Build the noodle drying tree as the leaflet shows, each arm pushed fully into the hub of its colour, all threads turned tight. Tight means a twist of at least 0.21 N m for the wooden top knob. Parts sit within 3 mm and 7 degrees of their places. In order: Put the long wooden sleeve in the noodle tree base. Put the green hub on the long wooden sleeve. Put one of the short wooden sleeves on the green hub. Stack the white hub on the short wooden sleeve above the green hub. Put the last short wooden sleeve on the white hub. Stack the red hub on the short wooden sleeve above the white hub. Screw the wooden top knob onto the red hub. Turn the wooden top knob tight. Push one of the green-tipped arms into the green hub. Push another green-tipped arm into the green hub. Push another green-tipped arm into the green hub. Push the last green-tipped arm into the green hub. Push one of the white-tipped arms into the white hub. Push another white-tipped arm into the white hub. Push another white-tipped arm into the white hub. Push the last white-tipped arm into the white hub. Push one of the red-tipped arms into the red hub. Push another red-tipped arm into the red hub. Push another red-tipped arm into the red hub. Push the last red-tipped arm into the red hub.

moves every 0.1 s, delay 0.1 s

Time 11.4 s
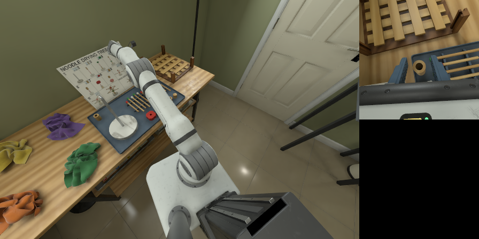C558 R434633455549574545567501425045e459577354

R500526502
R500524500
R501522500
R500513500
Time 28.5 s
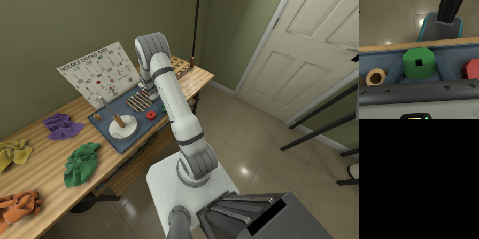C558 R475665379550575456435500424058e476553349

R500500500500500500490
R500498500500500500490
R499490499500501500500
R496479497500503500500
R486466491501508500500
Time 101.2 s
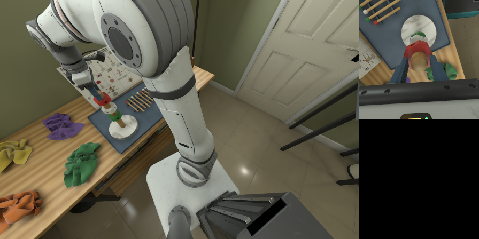C558 R410596343500600500556500417042e487518295

R500500500500437500500
R500500500500437500500
R500500500500437500500
R500499500500437501500
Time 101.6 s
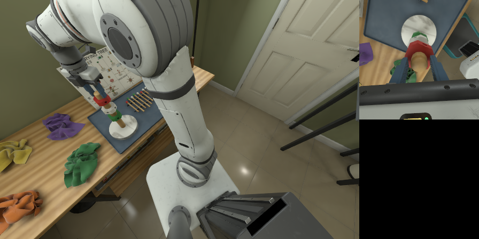C558 R410596343500600500600500492042e487518295

R500499500500441501500
R501500500500462500500
R501500500500484500500
R500500500500497500500
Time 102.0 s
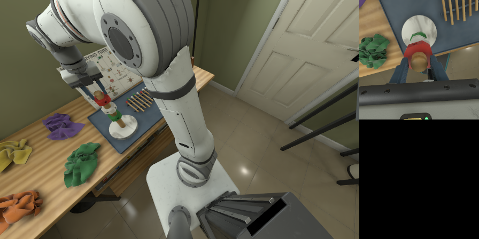C558 R410596343500600500578500563042e487518295

hold
R500500499500501500460
R500500500500500500460
R500500500500500500460
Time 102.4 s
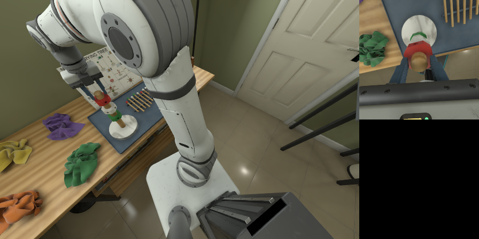C558 R410596343500600500576500564042e487518295

hold
R500500500500500500468
hold
R500500500500504500500
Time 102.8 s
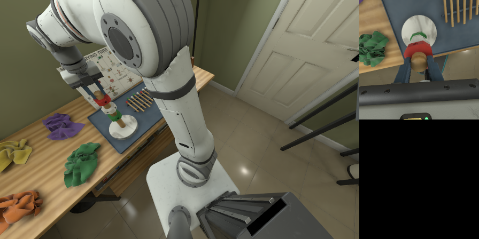C558 R410596343500600500576500565030e487518295

R500500500500523500500
R500500500500544500500
R500500500500556500500
R500500500500556500500
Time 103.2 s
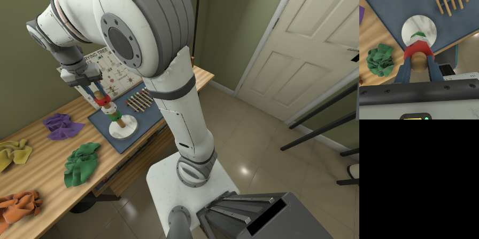C558 R410596343500600500596500529030e487518295

R500500500500543500500
R500500500500529500500
R500500500500521500500
R500500500500519500500
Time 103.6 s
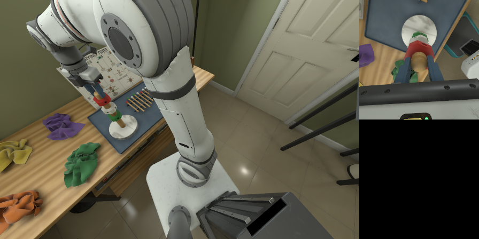C558 R410596343500600500597501475030e487518295

R500500500500519500500
R500500500500522500500
R500500500500535500500
R500500500500548500500
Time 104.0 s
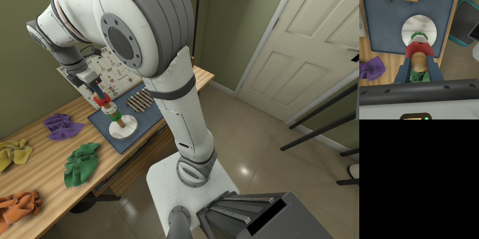C558 R410596343500600500585501447030e487518295

R500500500500556500500
R500500500500556500500
R500500500500544500500
R500500500500529500500
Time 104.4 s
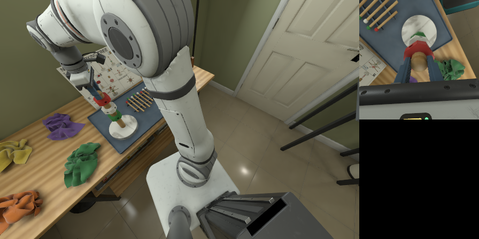C558 R410596343500600501525501403030e487518295

R500500500500521500500
R500500500500519500500
R500500500500519500500
R500500500500522500500
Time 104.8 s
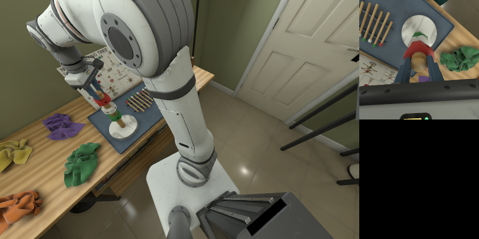C558 R410596343500600501494501400030e487518295

R500500500500535500500
R500500500500548500500
R500500500500556500500
R500500500500558500500
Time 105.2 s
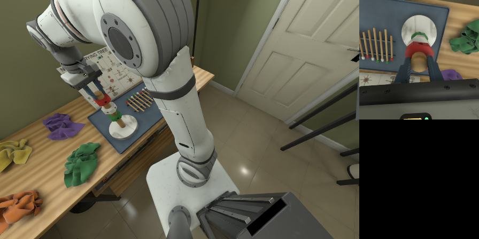C558 R410596343500600501444500417030e487518295

R500500500500559500500
R500500500500559500500
R500500500500558500500
R500500500500556500500
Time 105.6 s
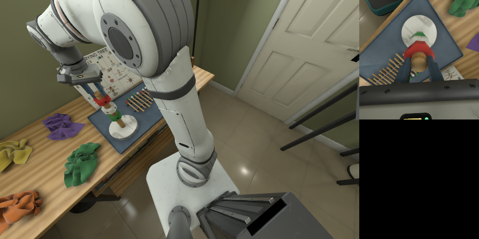C558 R410596343500600500401500485030e487518295

R500500500500543500500
R500500500500529500500
R500500500500521500500
R500500500500520500500
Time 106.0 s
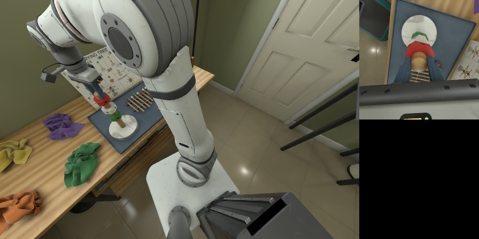C558 R410596343500600500408499539030e487518295

R500500500500519500500
R500500500500522500500
R500500500500534500500
R500500500500548500500
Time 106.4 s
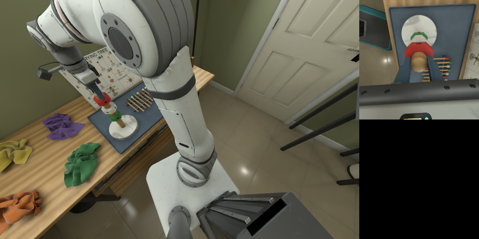C558 R410596343500600500424499565030e487518295

R500500500500556500500
R500500500500556500500
R500500500500544500500
R500500500500530500500
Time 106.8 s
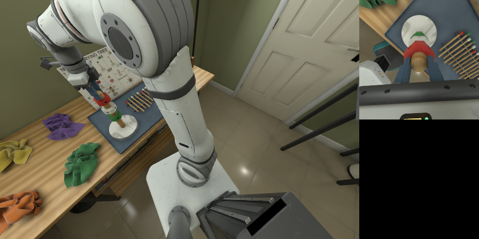C558 R410596343500600500489500599030e487518295

R500500500500521500500
R500500500500519500500
R500500500500519500500
R500500500500518500500
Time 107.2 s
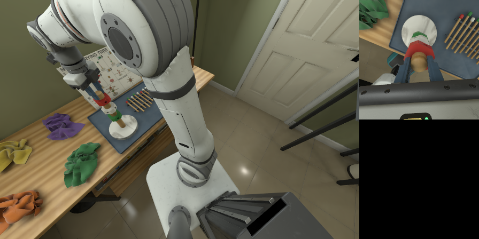C558 R410596343500600500521500598030e487518295

R500500500500512500500
hold
hold
hold
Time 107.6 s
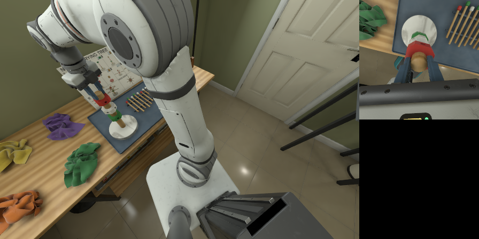C558 R410596343500600500534500594030e487518295

R500500500500500500512
hold
hold
hold
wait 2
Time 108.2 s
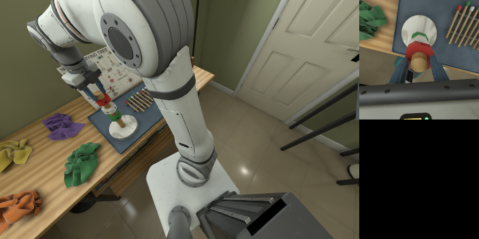C558 R410596343500600500534500594042e487518295

R500500500500488500500
R500500500500467500500
R500500500500451500500
R500500500500445500500
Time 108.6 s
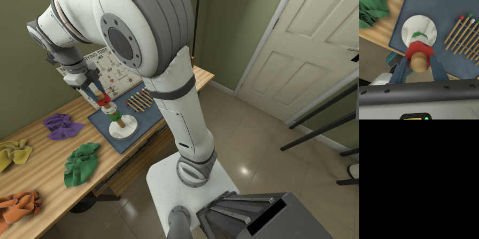C558 R410596343500600500506500600042e487518295

R500500500500444500500
R500500499500444500500
R500499499500444500500
R501499500500445500500
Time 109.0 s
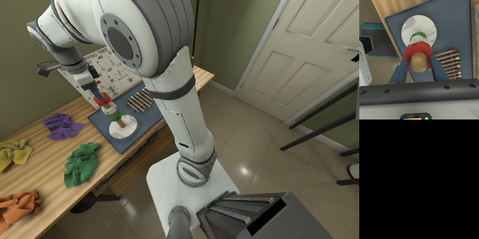C558 R410596343500600501433499575042e487518295

R501500500500445500500
R500500500500444500500
R500500500500444500500
R500500500500444500500
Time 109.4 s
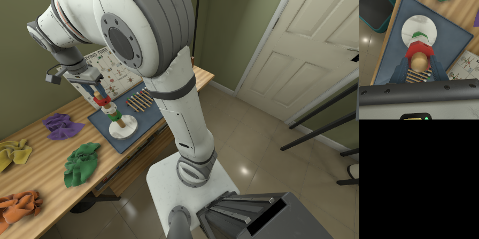C558 R410596343499600501400499506042e487517295

R500500500500445500500
R500499500500444500500
R500499500500444500500
R500500500500444500500
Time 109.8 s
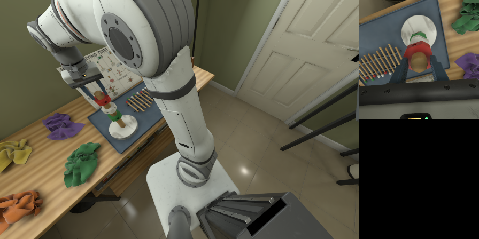C558 R410596343499600500425500433042e487517295

R500500500500456500500
R500500500500477499500
hold
hold
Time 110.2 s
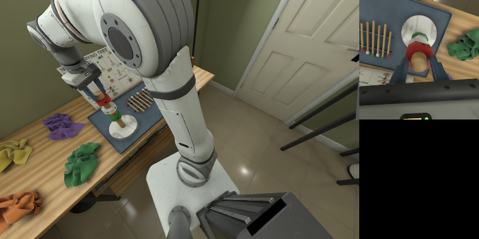C558 R410596343500600500466500406042e487518295

R500500500500500500460
R500500500500500501460
R500500500500500501460
hold
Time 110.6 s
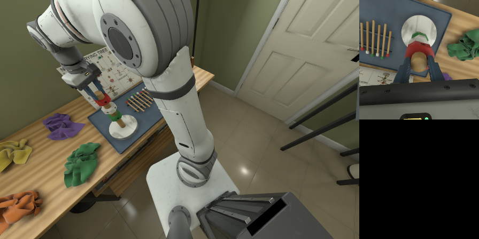C558 R410596343499600500466500406031e487518295

hold
hold
R501500500500504499500
R501500500500522499500
R501500500500542500500
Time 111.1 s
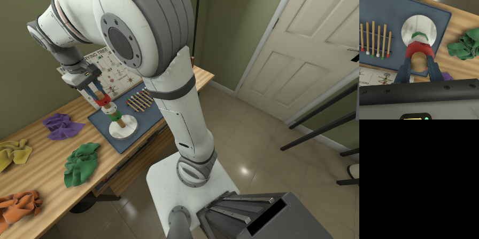C558 R410596343500600500462500407030e487518295

R501500500500553500500
R500500500500556500500
R500500499500556500500
R500500499500556500500
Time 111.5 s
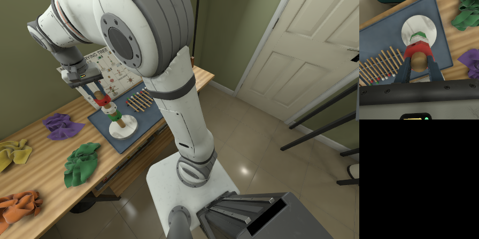C558 R410596343499600500410500457030e487518295

R500500499500556500500
R500500499500556500500
R500500499500556500500
R500500500500487500500
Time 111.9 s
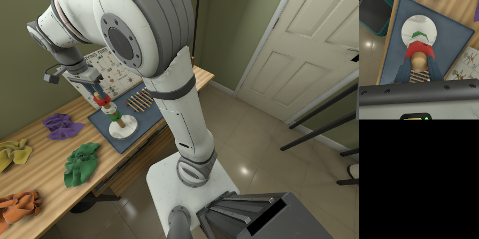C558 R410596343500600501406499533031e487518295

hold
hold
R500500500500494500500
hold
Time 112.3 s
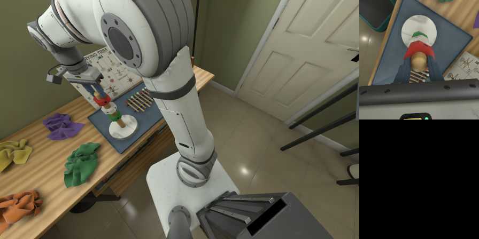C558 R410596343499600501401499513031e487518295

R500500500500501500500
R500500500500507500500
R500500500500514500500
R500500500500518500500
R500500500500518500500
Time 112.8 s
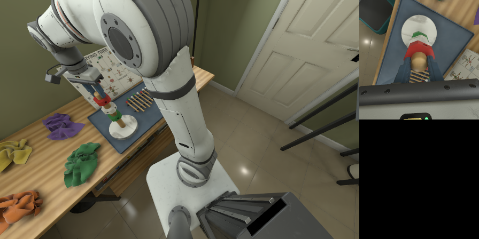C558 R410596343500600501402499522031e487518295

R500499500500518500500
R500499500500518500500
R500499500500518500500
R500500500500516500500
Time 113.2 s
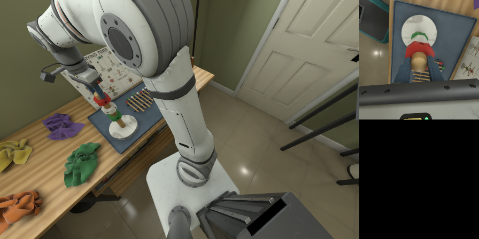C558 R410596343500600501411499545031e487518295

hold
R500500500500504500500
hold
hold
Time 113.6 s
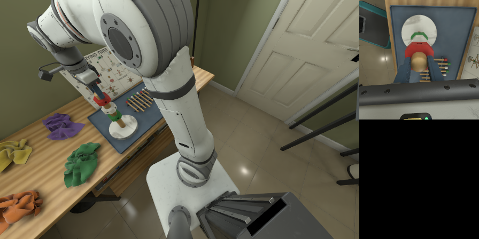C558 R410596343500600501418499557031e487518295

R500500500500505500500
R500500500500510500500
R500500500500513500500
R500500500500512500500
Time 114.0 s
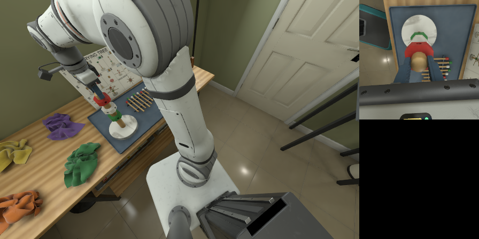C558 R410596343500600501422500562031e487518295

R500500500500508500500
hold
hold
R500500500500506500500
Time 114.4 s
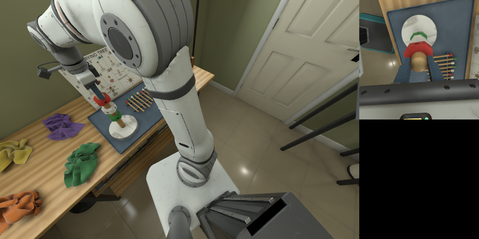C558 R410596343500600500429500571031e487518295

R500500500500511500500
R500500500500514500500
R500500500500515500500
R500500500500515500500
